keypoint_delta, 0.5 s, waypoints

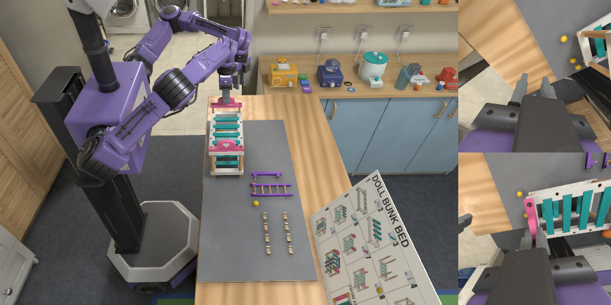R -20 694 956, 0 100 0, 1 0 -100, 11. L 37 736 1122, 0 100 -1, -66 0 -75, 30. Base. Camera 926, -1 72 69, 100 1 0

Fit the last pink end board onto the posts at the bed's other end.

R500506498500500490500500511 L500500500 B500500500
